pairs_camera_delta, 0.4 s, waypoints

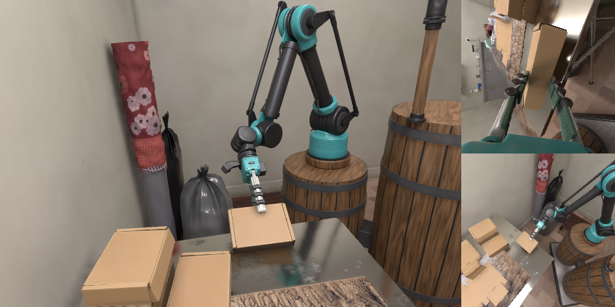R 85 165 830, 16 83 -54, -3 55 84, 41. Camera 535, -7 -93 -37

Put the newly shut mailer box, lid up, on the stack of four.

position x=+0 y=-13 z=-12 rotation rx=-0.4 ry=-0.1 rz=+0.3 grip=-5
